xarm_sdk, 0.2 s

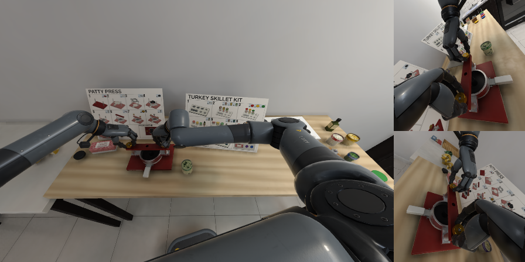R 536 34 126, 0 0 -100, 71 70 0, 22, tips 16 27 123, 25 65 125, 6 66 124, -14 43 57. L 581 198 127, 0 -1 -100, -26 97 -2, 22, tips 17 -28 123, 25 -66 125, 6 -66 124, -14 -43 56. Base. Camera 127 -21 644, 65 -18 -74, -27 -96 0
right.set_servo_cartesian([536.2, 34.1, 125.6, -180.0, -0.1, 134.8])
right.set_gripper_position(192)
right.move_thumb(15.7, 26.9, 123.1)
right.move_index(25.1, 64.7, 124.7)
right.move_middle(5.6, 65.5, 124.3)
right.move_ring(-13.5, 42.6, 56.6)
left.set_servo_cartesian([580.7, 198.4, 127.0, -179.1, 0.0, -165.1])
left.set_gripper_position(192)
left.move_thumb(17.1, -27.9, 123.3)
left.move_index(25.3, -66.5, 124.6)
left.move_middle(5.6, -65.8, 124.3)
left.move_ring(-13.5, -42.6, 56.1)
base.move(0.0, 0.0, 0.0)

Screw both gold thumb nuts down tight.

right.set_servo_cartesian([536.7, 35.1, 126.5, -179.9, -0.1, 113.8])
right.set_gripper_position(59)
right.move_thumb(18.1, 40.5, 119.4)
right.move_index(24.1, 57.5, 122.7)
right.move_middle(5.6, 60.1, 122.5)
right.move_ring(-13.4, 42.6, 56.5)
left.set_servo_cartesian([579.9, 198.8, 126.8, -179.6, 0.2, -186.1])
left.set_gripper_position(57)
left.move_thumb(18.8, -42.1, 119.3)
left.move_index(24.3, -59.1, 122.6)
left.move_middle(5.6, -59.5, 121.6)
left.move_ring(-13.4, -42.2, 56.2)
